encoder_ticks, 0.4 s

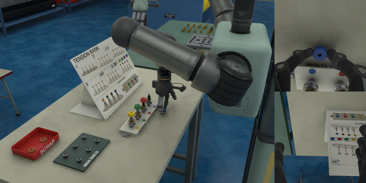R joints -26 146 27 84 -82 49 25, 528 -400 304, 0 0 -100, 0 100 0, 126, tips 0 -75 145, 23 74 147, 0 74 147, -23 74 147. L joints 109 -5 -106 115 -64 9 113, 329 -91 24, 0 -4 -100, 12 99 -4, 21, tips 0 20 145, 23 -97 134, 0 -19 146, -23 -99 132. Torso joints 671. Base. Camera 89 1028 701, 27 -84 -46, -95 -30 -1
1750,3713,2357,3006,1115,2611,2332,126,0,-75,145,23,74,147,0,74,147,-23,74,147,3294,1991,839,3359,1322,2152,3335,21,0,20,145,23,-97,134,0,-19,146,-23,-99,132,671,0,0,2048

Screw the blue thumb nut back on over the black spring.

1750,3713,2357,3006,1116,2610,2332,126,0,-75,145,23,74,147,0,74,147,-23,74,147,3354,2015,897,3346,1291,2237,3363,7,0,16,144,23,-92,137,0,-12,144,-23,-91,138,672,0,0,2048
